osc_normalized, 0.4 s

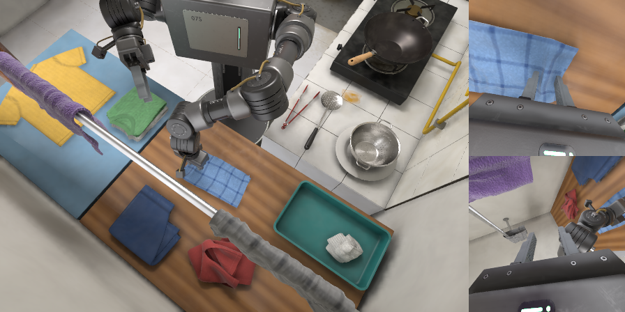R 501 -80 1173, 79 44 -42, -37 -20 -91, 45. L 524 -1 794, 0 0 -100, -29 -96 0, 32. Base. Camera 841 224 1751, -37 -9 -93, -22 98 -1

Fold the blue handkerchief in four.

[0.000, 0.000, 0.000, 0.000, 0.000, 0.000, 0.19, -0.002, -0.002, -0.006, -0.003, 0.003, 0.000, 0.70, 0.000, 0.000, 0.000]
